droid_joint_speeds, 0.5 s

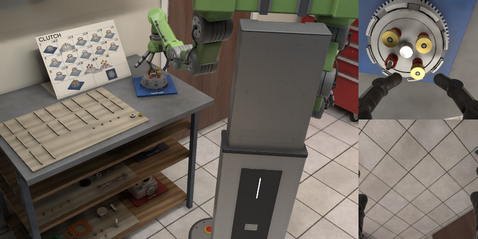R joints 20 -34 54 98 106 164 -5, 349 -297 85, 0 0 -100, 0 100 0, 126, tips 18 -74 147, 18 74 147, -18 74 147, -18 -74 147. L joints 26 21 38 51 126 141 -145, 550 428 111, 0 0 -100, 44 -90 0, 126, tips 18 99 131, 18 -104 128, -18 -28 146, -18 28 147. Torso joints 743. Base. Camera -1206 246 976, 83 3 -55, 6 -100 3

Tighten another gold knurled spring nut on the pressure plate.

[0.00, 0.00, 0.00, 0.00, 0.00, 0.00, 0.00, 0.00, 0.000, 0.000, 0.000, 0.000, 0.000, 0.000, 0.000, 0.000, 0.000, 0.000, 0.000, 0.000, 0.06, 0.02, -0.22, 0.31, -0.19, 0.25, 1.89, 0.00, 0.000, 0.000, 0.000, 0.000, 0.000, 0.000, 0.000, 0.000, 0.000, 0.000, 0.000, 0.000, 0.000, 0.000, 0.000, 0.000]
